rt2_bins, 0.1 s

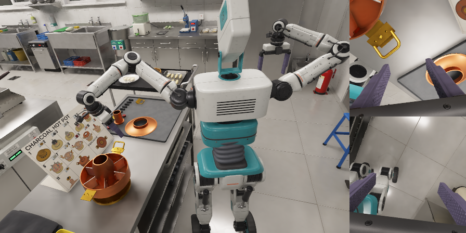R 300 -309 329, 0 0 -100, 0 -100 0, 128. L 38 582 196, 23 -27 -94, 76 66 0, 74. Base. Camera -831 253 859, 82 2 -57, -4 -100 -8

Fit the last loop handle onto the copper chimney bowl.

0 128 128 128 128 128 128 0 142 128 128 128 127 100 108 128 128 128
